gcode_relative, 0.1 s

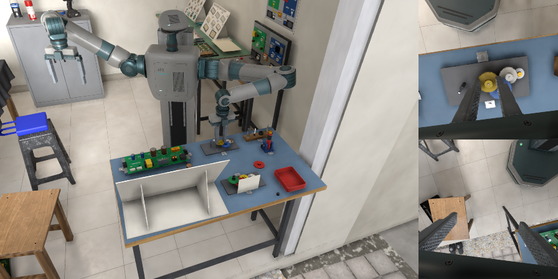R 405 -446 343, 0 0 -100, 0 100 0, 128. L 414 296 39, 0 0 -100, -40 92 0, 32. Base. Camera 1703 266 1013, -80 -2 -60, -5 100 3

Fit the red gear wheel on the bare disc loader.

T2 G91 G1 X0.3 Y0.7 Z9.3
